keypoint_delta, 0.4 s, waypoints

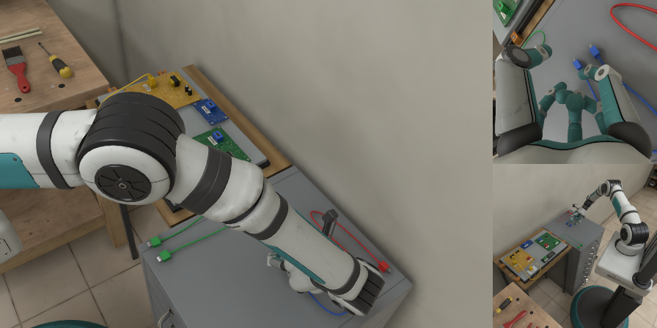R 137 811 479, -28 73 63, 32 69 -65, 55, tips 0 -66 147, 21 -7 147, -9 -15 109, 14 -19 85, -22 -7 147. Base. Camera 853, 5 74 67, 100 -6 0

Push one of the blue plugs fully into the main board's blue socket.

R498526526495497502521501508i500501500m497497489r499502508l500500500 B500500500
